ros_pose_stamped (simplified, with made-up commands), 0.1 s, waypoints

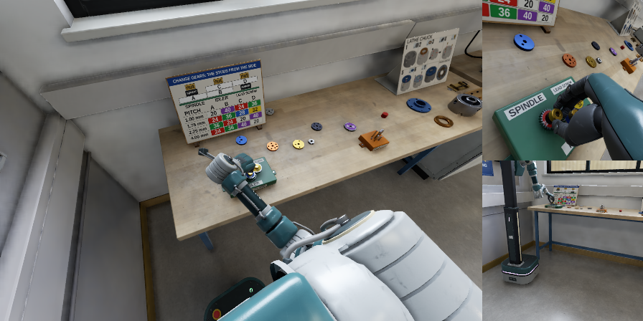R 483 -251 934, 7 -6 -100, 36 -93 8, 11, tips 15 34 123, 24 63 126, 8 57 126, -10 43 56, -22 42 51. Base. Head -30 54. Camera 115 -42 1597, 51 -29 -81, -50 -87 0
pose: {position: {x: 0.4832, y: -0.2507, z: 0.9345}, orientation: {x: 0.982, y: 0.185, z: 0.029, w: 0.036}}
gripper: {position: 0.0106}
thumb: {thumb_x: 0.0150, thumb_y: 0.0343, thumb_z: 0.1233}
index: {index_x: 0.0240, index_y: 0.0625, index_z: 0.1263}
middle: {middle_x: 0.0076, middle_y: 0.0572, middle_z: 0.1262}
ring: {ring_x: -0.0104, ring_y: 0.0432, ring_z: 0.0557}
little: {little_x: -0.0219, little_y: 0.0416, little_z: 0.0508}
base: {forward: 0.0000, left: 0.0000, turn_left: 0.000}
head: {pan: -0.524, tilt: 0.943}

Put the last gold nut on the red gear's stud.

pose: {position: {x: 0.4852, y: -0.2439, z: 0.9342}, orientation: {x: 0.987, y: -0.158, z: 0.012, w: 0.040}}
gripper: {position: 0.0000}
thumb: {thumb_x: 0.0167, thumb_y: 0.0521, thumb_z: 0.1166}
index: {index_x: 0.0215, index_y: 0.0487, index_z: 0.1218}
middle: {middle_x: 0.0059, middle_y: 0.0444, middle_z: 0.1201}
ring: {ring_x: -0.0101, ring_y: 0.0427, ring_z: 0.0557}
little: {little_x: -0.0214, little_y: 0.0411, little_z: 0.0517}
base: {forward: 0.0004, left: -0.0001, turn_left: 0.000}
head: {pan: -0.510, tilt: 0.943}
